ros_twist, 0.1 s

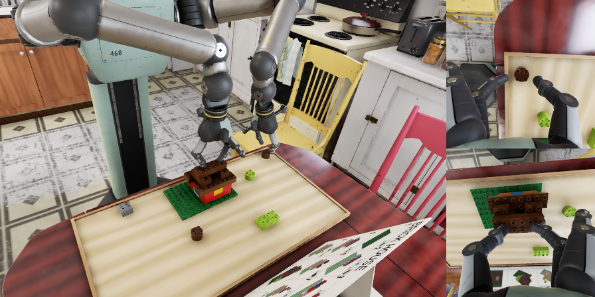R 513 76 888, 0 -1 -100, -1 100 -1, 37, tips 0 -30 144, 23 92 138, 0 24 146, -23 93 137. L 462 338 819, 1 24 -97, 100 -3 0, 43, tips 0 31 145, 23 -101 131, 0 -29 147, -23 -103 129. Base. Camera 1050 -279 1411, -65 47 -60, 55 83 7

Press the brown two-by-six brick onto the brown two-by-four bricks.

right_twist: {linear: {x: -0.010, y: 0.000, z: 0.010}, angular: {x: 0.00, y: 0.00, z: 0.00}}
right_gripper: {position: 0.039}
right_thumb: {thumb_x: 0.000, thumb_y: 0.010, thumb_z: 0.001}
right_index: {index_x: 0.000, index_y: 0.017, index_z: -0.022}
right_middle: {middle_x: 0.000, middle_y: 0.028, middle_z: 0.008}
right_ring: {ring_x: 0.000, ring_y: 0.020, ring_z: -0.015}
left_twist: {linear: {x: 0.000, y: 0.000, z: 0.000}, angular: {x: 0.00, y: 0.00, z: 0.00}}
left_gripper: {position: 0.043}
left_thumb: {thumb_x: 0.000, thumb_y: 0.000, thumb_z: 0.000}
left_index: {index_x: 0.000, index_y: 0.000, index_z: 0.000}
left_middle: {middle_x: 0.000, middle_y: 0.000, middle_z: 0.000}
left_ring: {ring_x: 0.000, ring_y: 0.000, ring_z: 0.000}
cmd_vel: {linear: {x: 0.000, y: 0.000}, angular: {z: 0.00}}
